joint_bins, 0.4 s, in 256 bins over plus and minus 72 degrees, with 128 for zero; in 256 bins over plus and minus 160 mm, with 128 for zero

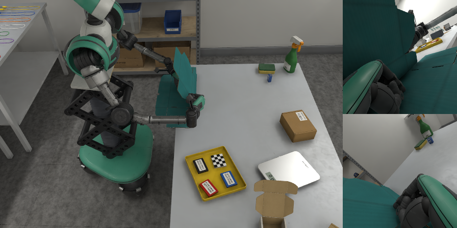R joints 33 23 -10 67 103 -83 -7, 514 -126 846, -48 84 -25, 87 50 -1, 0, tips 21 43 81, 18 43 123, 6 43 75, -10 40 66, -22 39 60. L joints 17 32 -39 99 96 -22 -57, 471 -11 761, 24 -61 -75, -54 56 -63, 0, tips 21 -45 80, 17 -49 125, 6 -43 75, -10 -40 66, -23 -38 60. Torso joints 225. Base. Camera 534 -1372 1917, -8 71 -70, 100 5 -6

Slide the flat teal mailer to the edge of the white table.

119 127 137 138 124 157 152 0 128 128 128 127 131 129 128 128 128 128 128 128 128 128 128 128 128 128 128 128 128 128 0 128 128 128 128 129 128 128 128 128 128 128 128 128 128 128 128 128 128 128
